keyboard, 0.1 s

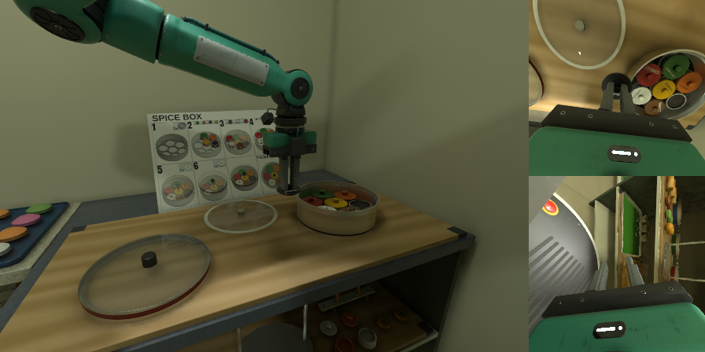R 176 608 68, -69 55 47, -36 -83 43, 34. L 54 193 536, 0 100 0, 93 0 37, 13. Base. Camera 1127, 0 31 95, 100 2 0

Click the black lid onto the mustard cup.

L> d23 w4 x13
